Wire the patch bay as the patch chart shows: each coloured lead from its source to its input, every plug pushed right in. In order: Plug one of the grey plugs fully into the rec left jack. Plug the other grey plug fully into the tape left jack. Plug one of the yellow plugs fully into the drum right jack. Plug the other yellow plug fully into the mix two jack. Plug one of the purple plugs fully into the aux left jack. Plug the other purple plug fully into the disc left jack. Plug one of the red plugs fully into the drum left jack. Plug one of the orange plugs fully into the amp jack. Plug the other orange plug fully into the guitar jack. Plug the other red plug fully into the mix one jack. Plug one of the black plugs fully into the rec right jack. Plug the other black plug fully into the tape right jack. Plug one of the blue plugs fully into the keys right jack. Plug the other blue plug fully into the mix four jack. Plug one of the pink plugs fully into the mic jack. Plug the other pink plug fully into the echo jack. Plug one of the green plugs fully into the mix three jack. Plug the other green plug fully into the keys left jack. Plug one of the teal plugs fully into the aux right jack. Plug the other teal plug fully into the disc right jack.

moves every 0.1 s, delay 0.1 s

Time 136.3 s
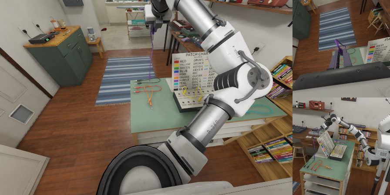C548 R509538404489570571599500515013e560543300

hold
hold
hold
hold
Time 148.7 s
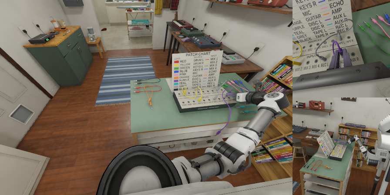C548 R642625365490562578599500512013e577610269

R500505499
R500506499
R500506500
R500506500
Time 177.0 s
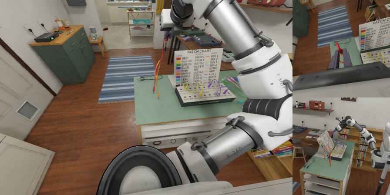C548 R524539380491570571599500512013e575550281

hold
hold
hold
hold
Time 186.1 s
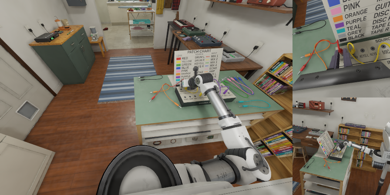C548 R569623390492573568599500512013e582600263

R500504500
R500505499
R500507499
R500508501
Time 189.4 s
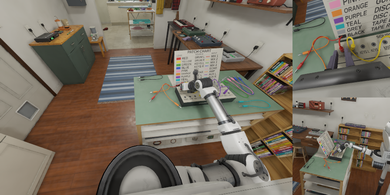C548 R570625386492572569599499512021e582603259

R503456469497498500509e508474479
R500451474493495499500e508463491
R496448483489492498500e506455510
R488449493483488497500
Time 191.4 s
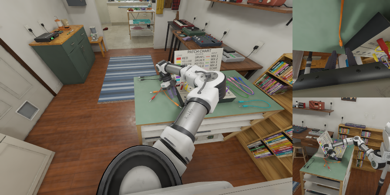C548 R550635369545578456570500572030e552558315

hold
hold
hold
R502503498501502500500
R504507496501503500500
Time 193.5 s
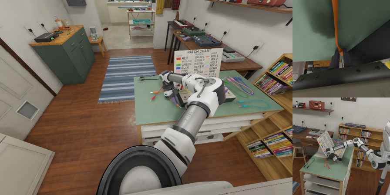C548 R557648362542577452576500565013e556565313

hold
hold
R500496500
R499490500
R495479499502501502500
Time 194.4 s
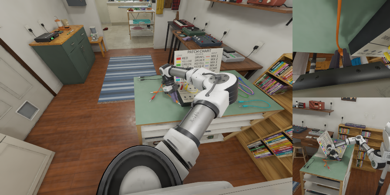C548 R549632361534585459577500564013e560553305

R471461494512502510500e511474474
R470461494512502511500e510476474
R470461495512502511500e513486474
R470460497512502511500e514496477
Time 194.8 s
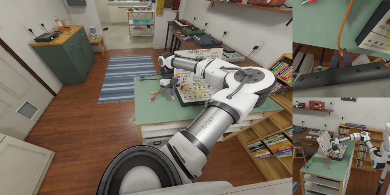C548 R539618359522594473578500562013e563545297

R471460498512503510500e512499480
R471460499512503510500e512505483
R472459499513502510500e510504485
R472460499513502510500e507498485
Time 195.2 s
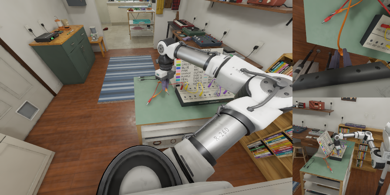C548 R526601358508599490580500560013e569544288

R472460499513502510500e504492486
R471460499513502510500e505501491
R471459499513501510500e506509496
R472461500513501510500
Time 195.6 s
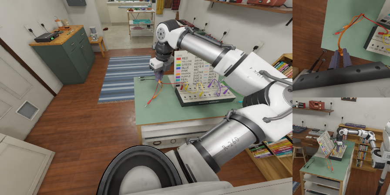C548 R513581358492599512582500557013e572545283

R473461500512502509500
R475464499511502508500
R476467498511501508500e499493495
R478470498510501507500e500498498
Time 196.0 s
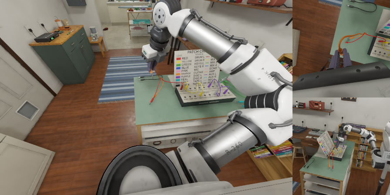C548 R502566357481594529583500555013e572543281

R479471498510501506500e500507507
R480473499509501506500e500508508
R480473499509501507500e498500503
R480472498510501506500
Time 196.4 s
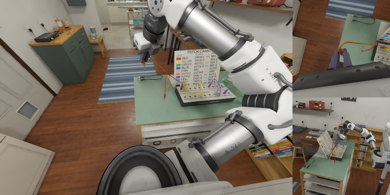C548 R494555357474588540584500554013e572544283

R480471497510501506500
R480472498509501506500
R480473498509501506500
R481474498509501506500e497492499
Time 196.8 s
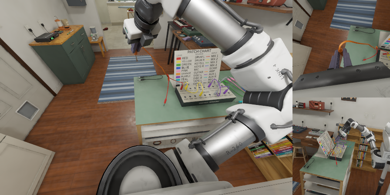C548 R486543356468579552585500552013e570542283

R483476498509501505500
R487482499507501504500
R491488499504501503500e498502507
hold
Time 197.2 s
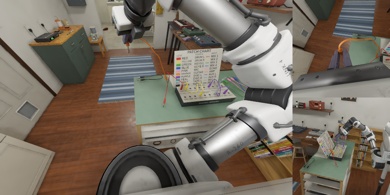C548 R479534355464570561586500551013e569539284

hold
R500500500
hold
hold
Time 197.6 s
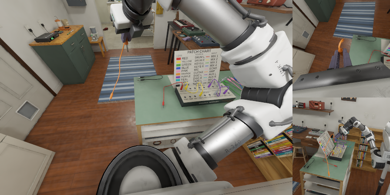C548 R479533355464570562586500551013e568540285

hold
hold
hold
hold
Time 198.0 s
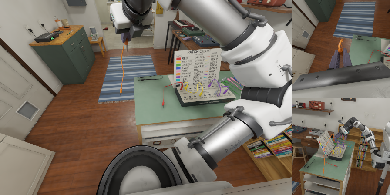C548 R479533355464570562586500551013e568540285

hold
hold
hold
hold
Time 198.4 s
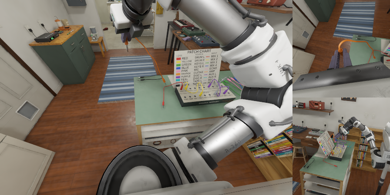C548 R479533355464570562586500550013e568540285

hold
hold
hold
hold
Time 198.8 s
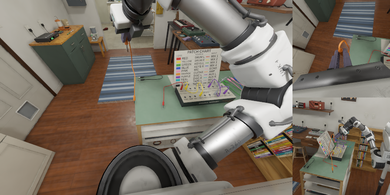C548 R479533355464570562586500550013e568540285

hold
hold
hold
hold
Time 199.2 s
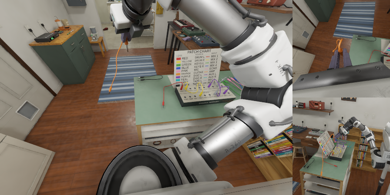C548 R479533355464570562586500551013e568540285

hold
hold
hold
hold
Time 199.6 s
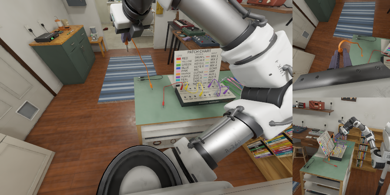C548 R479533355464570562586500550013e568540285

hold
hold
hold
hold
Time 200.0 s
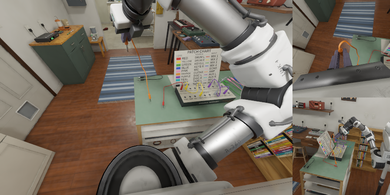C548 R479533355464570562586500550013e568540285

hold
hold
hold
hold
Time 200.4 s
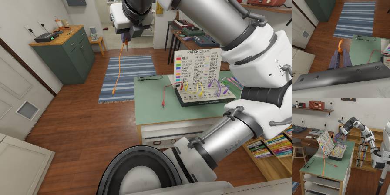C548 R479533355464570562586500551013e568540285

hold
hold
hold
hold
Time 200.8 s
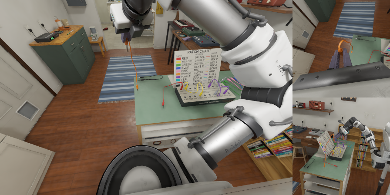C548 R479533355464570562586500550013e568540285

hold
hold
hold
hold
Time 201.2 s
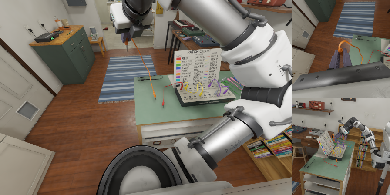C548 R479533355464570562586500550013e568540285

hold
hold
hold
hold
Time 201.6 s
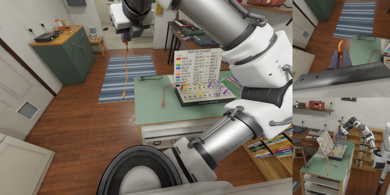C548 R479533355464570562586500551013e568540285

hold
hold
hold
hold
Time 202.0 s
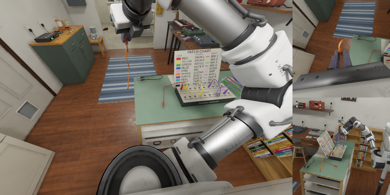C548 R479533355464570562586500551013e568540285

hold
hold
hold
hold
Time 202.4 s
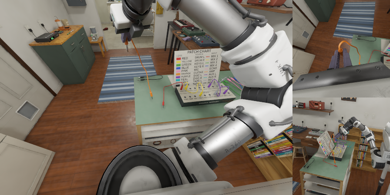C548 R479533355464570562586500550013e568540285

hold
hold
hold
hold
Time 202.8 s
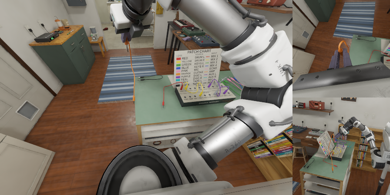C548 R479533355464570562586500550013e568540285

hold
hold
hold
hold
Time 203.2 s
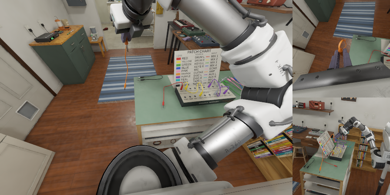C548 R479533355464570562586500551013e568540285

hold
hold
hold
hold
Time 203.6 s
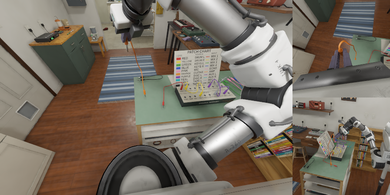C548 R479533355464570562586500550013e568540285

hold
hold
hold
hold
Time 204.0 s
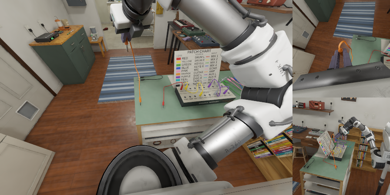C548 R479533355464570562586500550013e568540285

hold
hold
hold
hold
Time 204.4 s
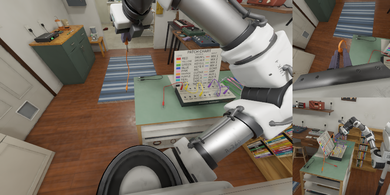C548 R479533355464570562586500551013e568540285

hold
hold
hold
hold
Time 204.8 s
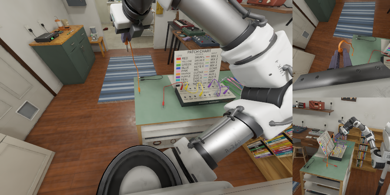C548 R479533355464570562586500550013e568540285

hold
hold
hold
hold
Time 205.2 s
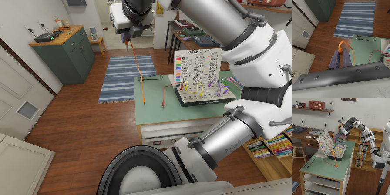C548 R479533355464570562586500550013e568540285

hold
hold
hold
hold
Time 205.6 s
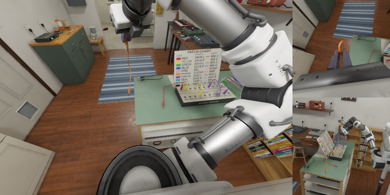C548 R479533355464570562586500551013e568540285

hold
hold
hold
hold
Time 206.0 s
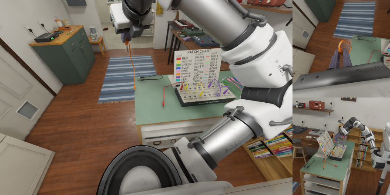C548 R479533355464570562586500551013e568540285

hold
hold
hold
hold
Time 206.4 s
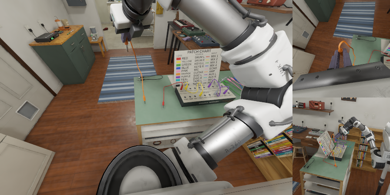C548 R479533355464570562586500550013e568540285

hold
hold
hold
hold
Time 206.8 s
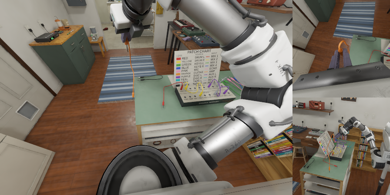C548 R479533355464570562586500551013e568540285

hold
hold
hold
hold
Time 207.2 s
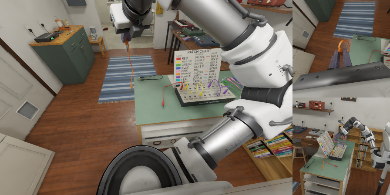C548 R479533355464570562586500551013e568540285

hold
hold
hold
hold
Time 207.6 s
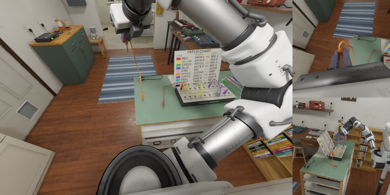C548 R479533355464570562586500550013e568540285

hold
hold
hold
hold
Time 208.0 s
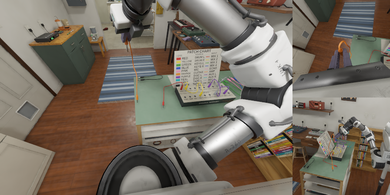C548 R479533355464570562586500550013e568540285

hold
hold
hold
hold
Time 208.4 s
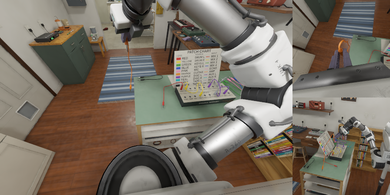C548 R479533355464570562586500551013e568540285

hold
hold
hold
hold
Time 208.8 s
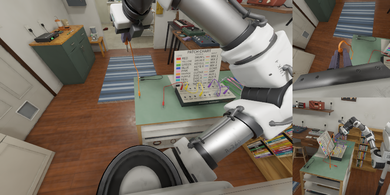C548 R479533355464570562586500550013e568540285

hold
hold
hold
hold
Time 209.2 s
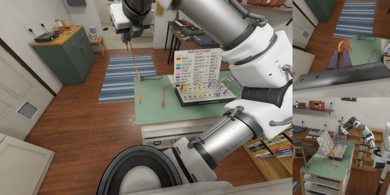C548 R479533355464570562586500550013e568540285

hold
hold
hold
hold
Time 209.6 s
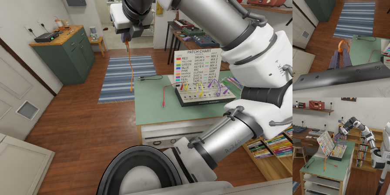C548 R479533355464570562586500551013e568540285

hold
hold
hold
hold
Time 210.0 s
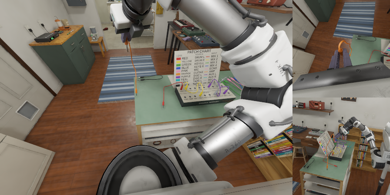C548 R479533355464570562586500550013e568540285

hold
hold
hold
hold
